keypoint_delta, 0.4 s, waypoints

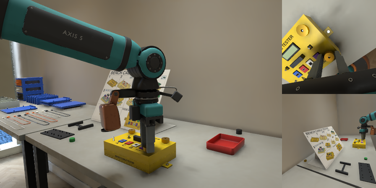R 12 215 549, 0 100 0, 33 0 -94, 31. Camera 281, 0 13 99, 100 3 0

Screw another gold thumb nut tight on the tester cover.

R500500500508500489492500509
